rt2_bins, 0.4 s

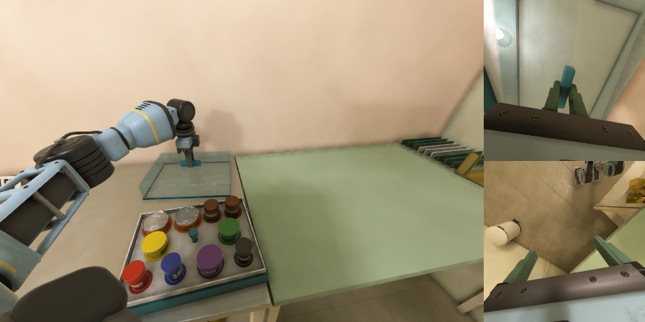R 340 -369 337, 0 0 -100, 0 100 0, 110. L 613 506 80, 0 0 -100, 84 54 1, 18. Base. Head 30 32. Camera 211 44 452, 74 42 -53, 49 -87 0

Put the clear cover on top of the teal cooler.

0 128 128 128 128 128 128 0 116 116 177 128 128 131 232 128 128 128 128 128
